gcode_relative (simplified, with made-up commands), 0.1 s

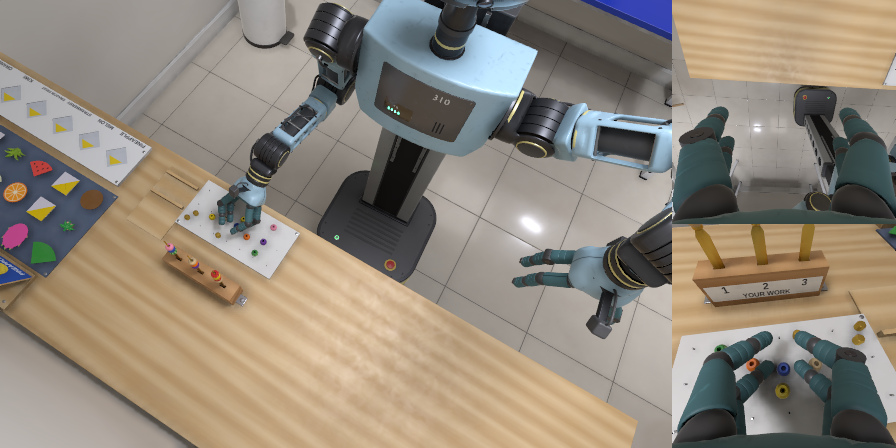R 446 -304 40, 75 -14 -64, -18 -98 0, 22, tips 19 -19 131, 19 19 131, -19 19 131, -19 -19 131. L 405 342 455, 0 0 -100, 0 -100 0, 112, tips 19 66 131, 19 -66 131, -19 -66 131, -19 66 131. Base. Camera 716 68 1078, -36 -12 -93, -47 88 6

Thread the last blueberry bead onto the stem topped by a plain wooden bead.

T1 G91 G1 X-0.8 Y0.4 Z-2.9 A-0.2 B-1.5 C0.0 S22.0
T2 G91 G1 X-0.3 Y0.0 Z0.1
